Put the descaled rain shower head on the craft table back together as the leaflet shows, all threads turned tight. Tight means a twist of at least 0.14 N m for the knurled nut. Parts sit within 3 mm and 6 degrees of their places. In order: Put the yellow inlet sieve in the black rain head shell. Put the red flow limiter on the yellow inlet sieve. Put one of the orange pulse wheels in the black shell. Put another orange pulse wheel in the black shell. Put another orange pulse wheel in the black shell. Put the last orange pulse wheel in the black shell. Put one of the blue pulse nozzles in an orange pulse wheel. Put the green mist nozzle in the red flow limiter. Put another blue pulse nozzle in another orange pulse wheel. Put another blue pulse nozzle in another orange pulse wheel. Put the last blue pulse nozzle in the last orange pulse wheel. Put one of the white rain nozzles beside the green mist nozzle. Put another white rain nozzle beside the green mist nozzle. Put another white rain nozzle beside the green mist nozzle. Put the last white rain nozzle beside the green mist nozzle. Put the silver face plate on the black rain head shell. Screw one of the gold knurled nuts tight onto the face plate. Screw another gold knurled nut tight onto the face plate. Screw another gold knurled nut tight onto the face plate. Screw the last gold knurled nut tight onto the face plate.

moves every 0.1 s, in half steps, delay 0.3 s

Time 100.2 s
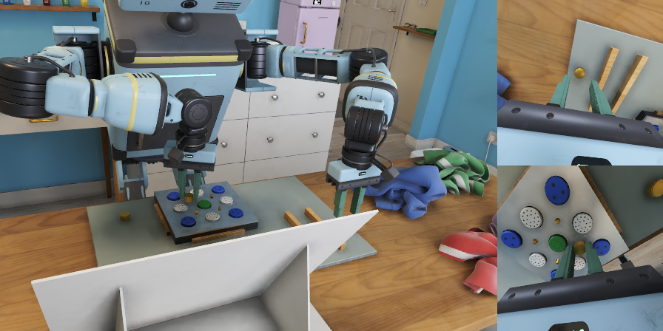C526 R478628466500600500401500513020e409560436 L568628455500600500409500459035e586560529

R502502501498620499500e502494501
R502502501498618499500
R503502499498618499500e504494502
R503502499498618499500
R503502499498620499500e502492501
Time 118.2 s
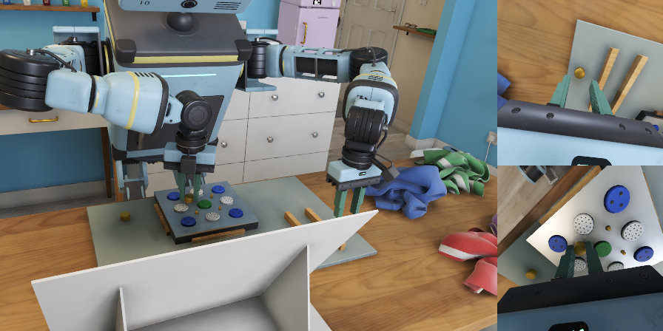C526 R478629466500600500600500500020e409557437 L568628455500600500409500459035e586560529

hold
hold
R500498500e502492501
R498488499e497488501
R493474497e488482501 Le500496500
R463470484500488500500
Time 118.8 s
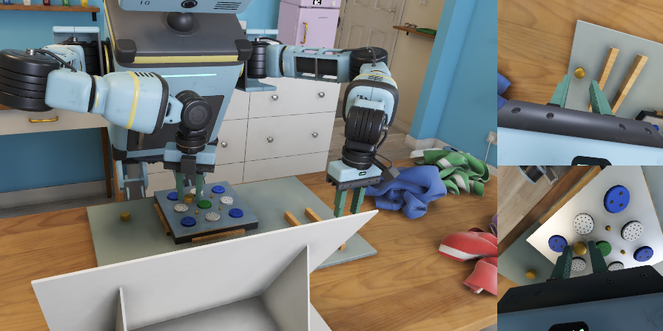C526 R478629466500600500600500500030e409557437 L568628455500600500409500459035e586560529

R431472469502472501504
R410482462502458501500
R402494459502448501500
R402504459502442501500e385508517
R411512463502442501500
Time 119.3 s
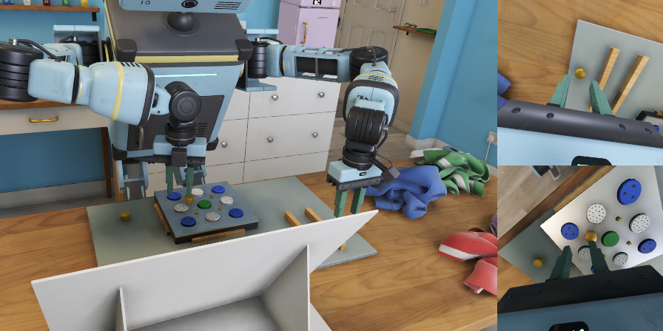C526 R470623462500600500600500510034e399554437 L568628455500600500409500459035e586559529

R435518473500450500500
R462520483500462500503
R484514493499478502500
hold
hold
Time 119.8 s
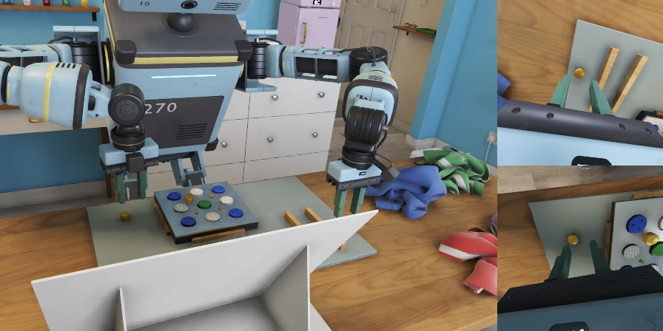C526 R447625452501600500583499556034e372557441 L568628455500600500409500459035e586560529

hold
hold
hold
R500516500
R498530499
R498534499
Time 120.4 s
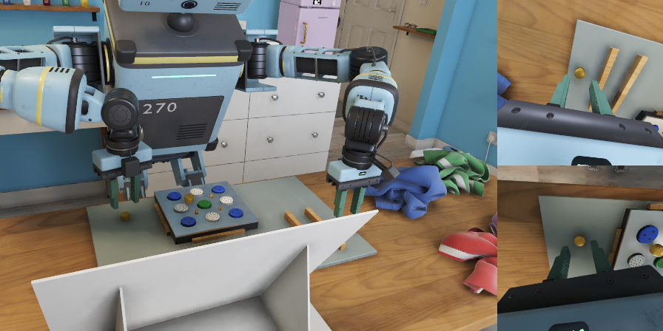C526 R445626452500600500577500564037e370558442 L568628455500600500409500459035e586560529

R498526499
R500520500
R500512500500500500473
hold
R500502500
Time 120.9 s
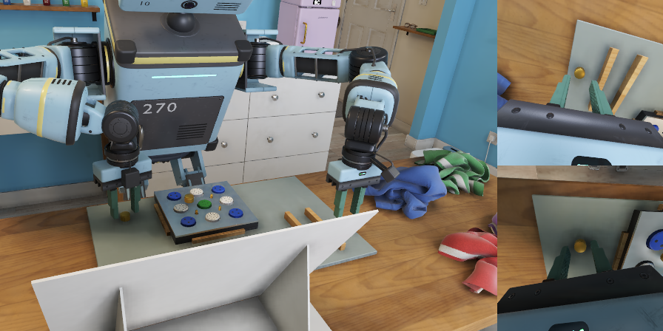C526 R445633451500600500577500564037e370562441 L568628455500600500409500459035e586560529

hold
R500500500500496500500
R502492501500476500500e500490500
R505480502501452498500e502484501
R520466509503430499500e518480495
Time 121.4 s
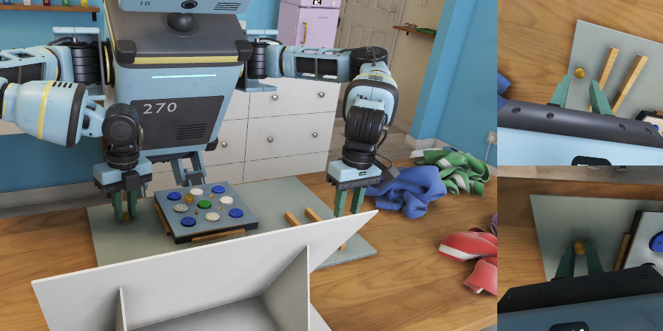C526 R445634451500600500577500564020e371562441 L568628455500600500409500459035e586560529

R537458516502416501500e539474491
R556458522500408500500
R568466528500406500500
R575474533502406501500
R577482534503408499500e585490490
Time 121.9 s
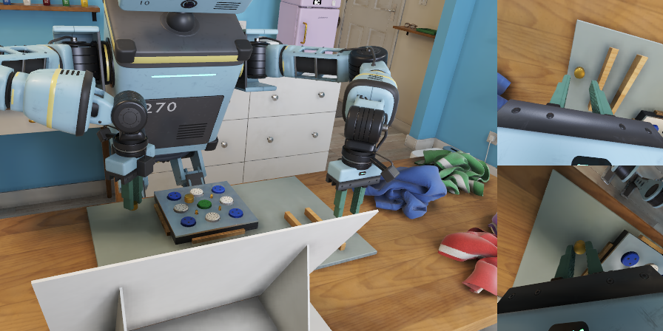C526 R450627454500600500529500596020e375558440 L568628455500600500409500459035e586559529

R579488535501408498500e586490494
R578494532501408498500e588496500
R579498535500406500500
R577502534500408500500
R569506531502408501500
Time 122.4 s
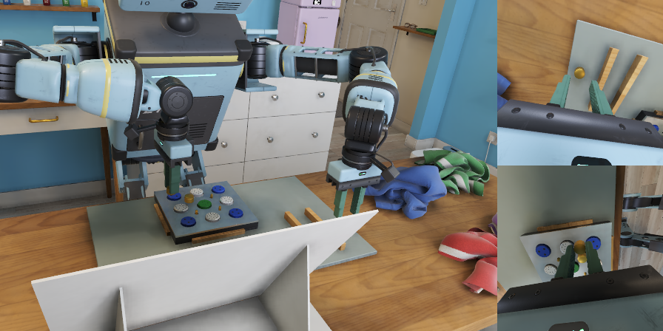C526 R469621462500600500452500588020e397554437 L568628455500600500409500459035e586559528

R559512526503410499500
R540514518501422498500e542514508
R522514510501440498500e522504505
R507508503500466500500e510506502
Re500500500
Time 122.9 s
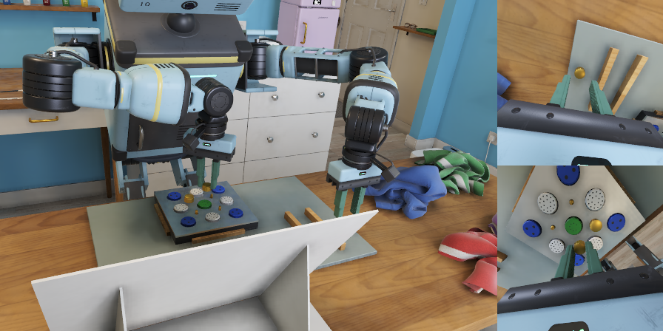C526 R489623471500600500401500512020e419558439 L568628455500600500409500459035e586560529

hold
hold
hold
hold
R500500500
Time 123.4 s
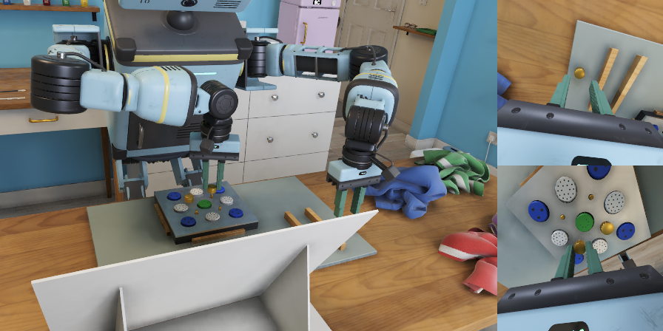C526 R491624472500600500400500491020e422558439 L568628455500600500409500459035e586559528

R500504500
R500508500
R500510500
R500510500
R500510500
R500510500
R500510500
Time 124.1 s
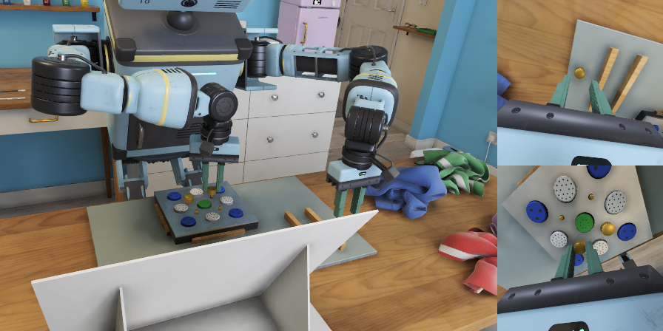C526 R491625472500600500400500491020e422559439 L568628455500600500409500459035e586559528

R500506500
hold
hold
R500506500500546500500
R500506500498594499500
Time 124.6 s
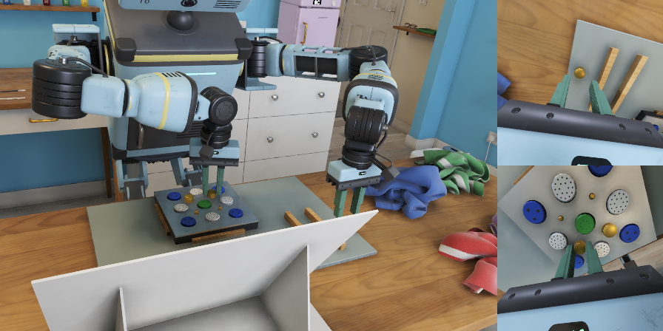C526 R491628472500600500400500491020e422561439 L568628455500600500409500459035e586559528

R501506498498614499500
R501506498498618499500e502494501
R501506498498622499500
R501506498498620499500
R501506498498622499500e502496501
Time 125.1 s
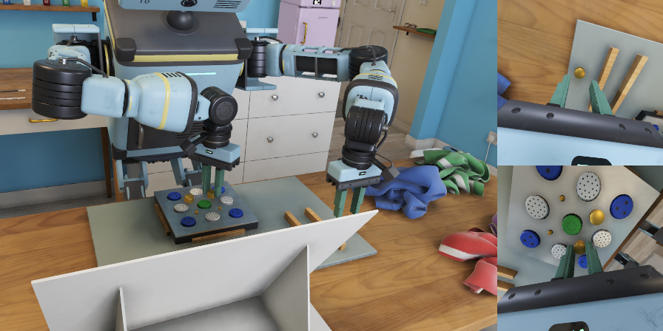C526 R491628472500600500416500554020e423561439 L568628455500600500409500459035e586559528

R501506498498622499500
R501504498498620499500e502492501
R501504498498620499500
R501504498498622499500
R501504498498622499500e502488501
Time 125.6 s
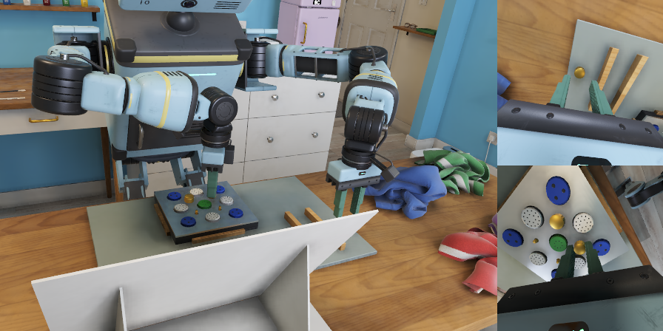C526 R491628472500600500502500600020e423559440 L568628455500600500409500459035e586559529

R501504498498620499500
R499504497498616499500
R499504497498614499500
R499504497500614500500e501486503
R499504497500614500500
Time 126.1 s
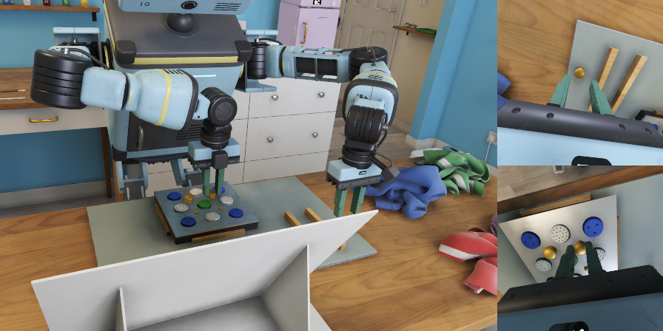C526 R491628472500600500591500542020e423556440 L568628455500600500409500459035e586560529

R499504497497614501510
R499504497497554501509
R501504498500464500500
R502500501502406501500
R502500501502388501500
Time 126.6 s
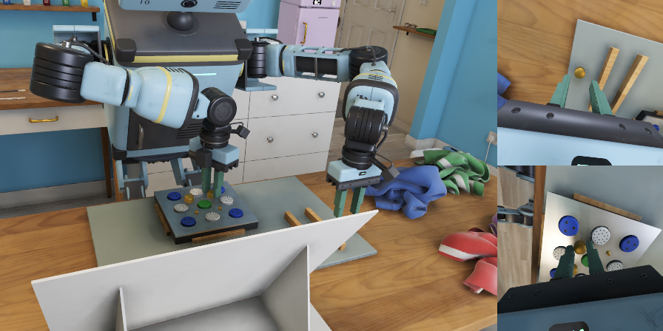C526 R491628472500600500578500437029e423554440 L568628455500600500409500459035e586559529

R500500500500384500500e501506498
R500500500500382500500
R499500502502382501500
R499500502502384501500
R500500500502386501500e500502500
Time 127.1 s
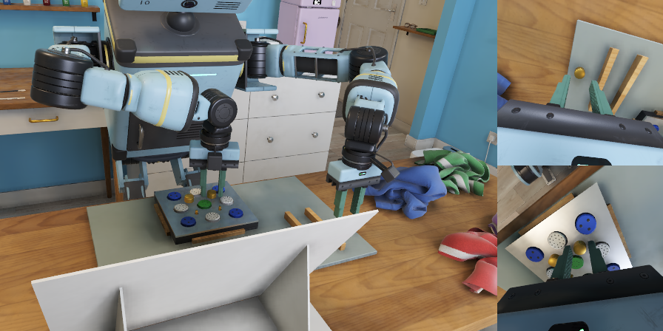C526 R491628471500600500599500510029e423556440 L568628455500600500409500459035e586559529

R500500500502388501500 Le501502503
R500500500500386500500
R499502502500386500500
R500498500503386499500
R500502500502388501500e500502500
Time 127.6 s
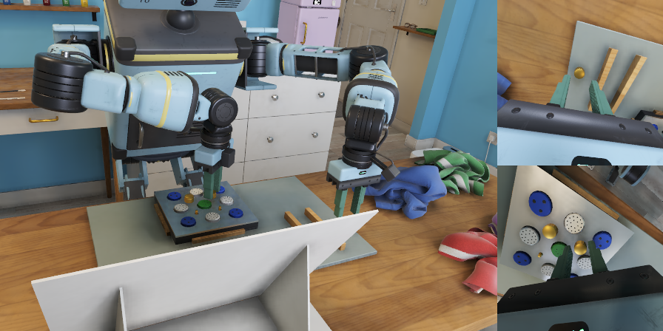C526 R491629472499600500528500596029e423558440 L568628455500600500409500459035e586559529

R500502500502386501500
R500500500502386501500
R498500499502386501500
R501500498500386500500
R500500500500388500500
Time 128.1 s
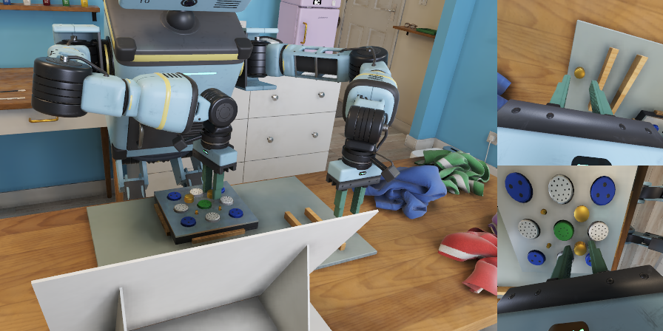C526 R491628472500600500429500570029e423560439 L568628455500600500409500459035e586559529

R500500500502386501500e498498499
R500500500502386501500
R500500500502386501500
R500500500502386501500
R500500500502386501500
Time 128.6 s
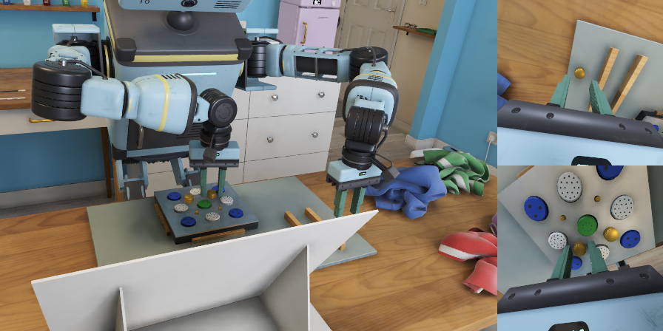C526 R491629471500600500404500471029e422561439 L568628455500600500409500459035e586560529

R500500500500388500500
R500500500500388500500e500496500
R500500500502386501500
R502500501502408501500
R500500500500452500500
